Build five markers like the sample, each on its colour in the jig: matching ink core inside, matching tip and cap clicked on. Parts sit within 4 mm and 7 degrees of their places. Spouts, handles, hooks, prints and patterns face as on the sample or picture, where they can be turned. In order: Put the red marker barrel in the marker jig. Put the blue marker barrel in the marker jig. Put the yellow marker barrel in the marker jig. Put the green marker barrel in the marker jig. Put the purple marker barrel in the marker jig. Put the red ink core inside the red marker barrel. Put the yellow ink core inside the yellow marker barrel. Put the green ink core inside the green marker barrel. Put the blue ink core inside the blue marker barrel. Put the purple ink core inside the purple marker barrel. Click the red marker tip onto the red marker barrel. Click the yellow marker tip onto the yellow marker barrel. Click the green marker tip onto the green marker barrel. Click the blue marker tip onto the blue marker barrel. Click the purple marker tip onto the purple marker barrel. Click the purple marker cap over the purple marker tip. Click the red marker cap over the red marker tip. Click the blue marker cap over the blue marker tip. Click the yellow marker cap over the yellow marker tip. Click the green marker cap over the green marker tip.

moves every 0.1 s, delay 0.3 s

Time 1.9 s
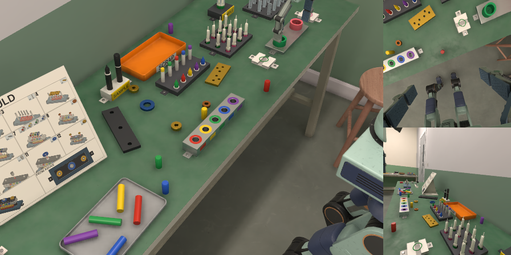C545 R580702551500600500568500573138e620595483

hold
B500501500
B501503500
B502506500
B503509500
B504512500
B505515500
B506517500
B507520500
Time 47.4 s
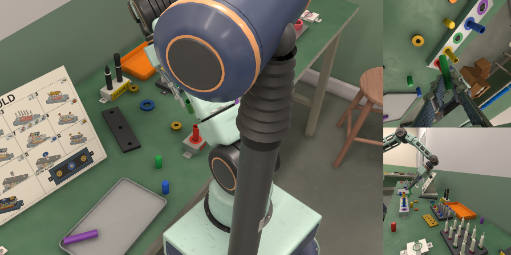C545 R502728504544577454588472537017e486630462

R527511511490486504500
R524514508491487504500
R517515505492489503500
R510513503495492502500
R504509501497495501500
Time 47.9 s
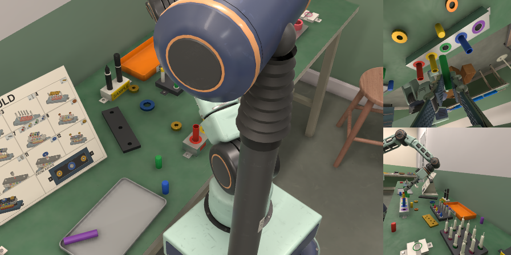C545 R517731512550571450577491563017e493638472

R501504500
hold
R500500500500500501500
hold
hold
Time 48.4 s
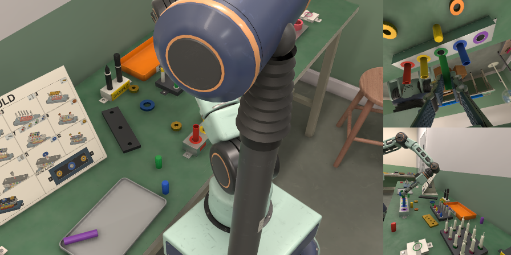C545 R522737514554568450568500573017e494642475

R499504499
R499507499
R500508499
R500507499
R500505499
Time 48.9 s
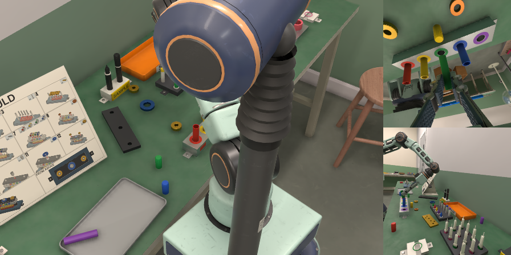C545 R522737514553569450568500573017e494642475

R500503500
R501501500
R501501499499500499500
R499502500497500497500
R497504503494500494500
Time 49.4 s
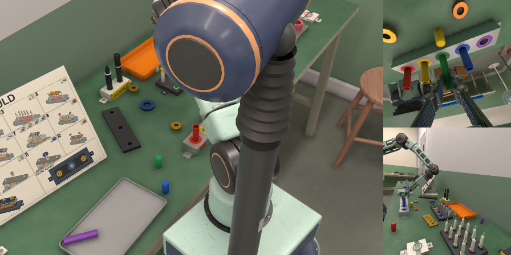C545 R522740513553568450568500573017e494644476

R496506505492500492500
R495508505492500492500
R496511503494500494500
R498512501496499496500
R500511501
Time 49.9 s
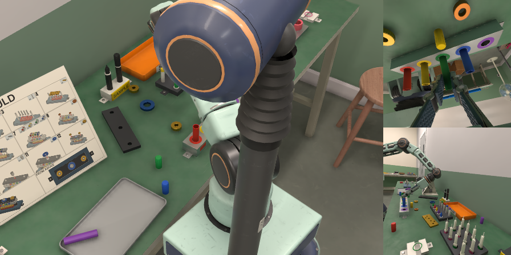C545 R521742514558560445568500573017e492654479

R500508500500500499500
R500505500
hold
hold
R500500500500500501513
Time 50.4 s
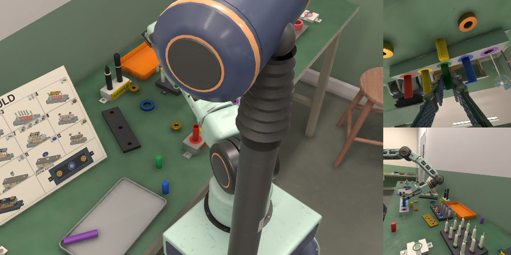C545 R520747515562552442568500573017e491667481

hold
R500500500500500500500
hold
R499499500
R497495503
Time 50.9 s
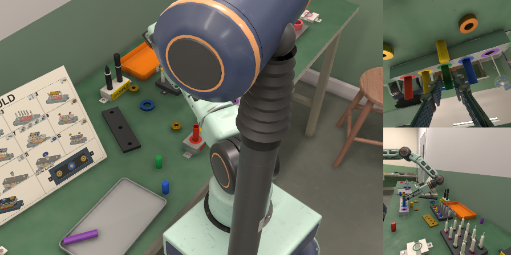C545 R520748515562553442568501573030e492667481

R493490506
R489487508500499500500
R486486506501497501500
R480487495501493503500
R473488481502490504500
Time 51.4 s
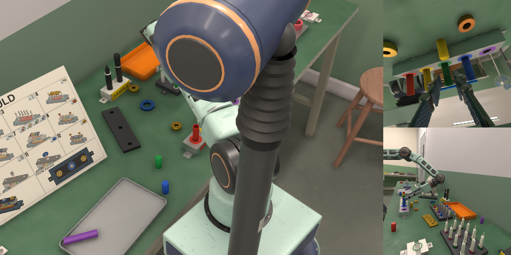C545 R518745517562553442568500573030e492668482

R468491468503487505500
R467493461502485505500
R466495457502485505500e474454459
R467497457502486506500
R468498456501487505500
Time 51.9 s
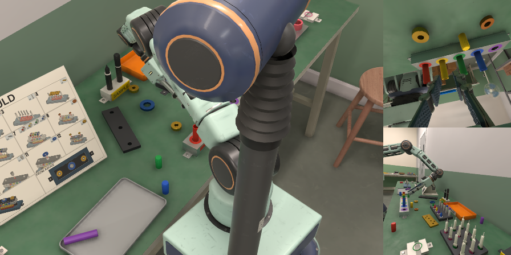C545 R506740511567558453557502582030e482652473

R469498456500487504500
R468499456500487504500
R469499456500488504500
R469499455500488503500
R470499456500489503500
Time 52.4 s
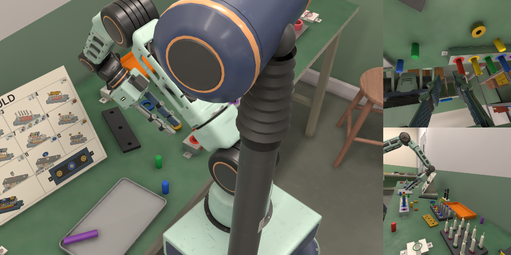C545 R487738484571566476529503596030e472631451

R473499461500491502500
R478499469500492502500
R481501480500494501500
R484502488500496501500
R482505485499496501500
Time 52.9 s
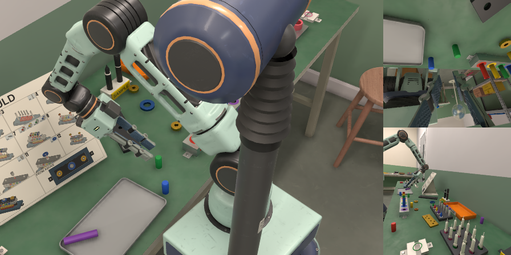C545 R472737461571570492508503600030e468622434

R477506475500494500500
R472507465501492500500
R468508459501491500500
R468508458500491500500
R467509457500491500500
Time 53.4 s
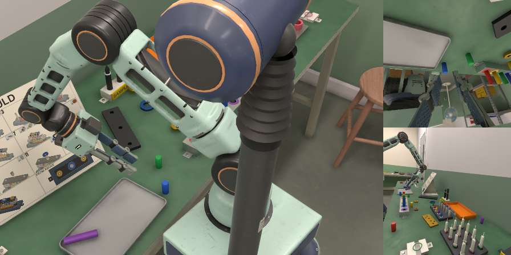C545 R461739450571570500497503600030e463623427

R468509457501491499500
R468510457501492499500
R469511459501493499500
R471512461501493498500
R478512469501495498500
